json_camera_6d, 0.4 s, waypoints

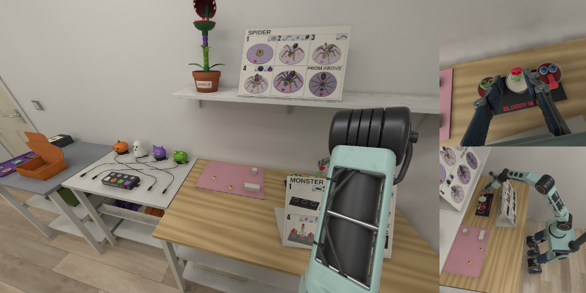R 544 91 755, 15 33 93, 98 6 -18, 42. Base. Head 5 31. Camera 697, 0 -86 -52
{"arm": {"position": [0.544, 0.091, 0.755], "rotation": [0.114, -0.943, 0.312, 0.982, 0.059, -0.182], "gripper": 0.042}, "base": [0.000, 0.000, 0.000], "head": [0.086, 0.543]}

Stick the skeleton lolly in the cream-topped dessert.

{"arm": {"position": [0.500, 0.105, 0.700], "rotation": [0.115, -0.942, 0.317, 0.982, 0.060, -0.179], "gripper": 0.042}, "base": [0.000, 0.000, 0.000], "head": [0.085, 0.541]}
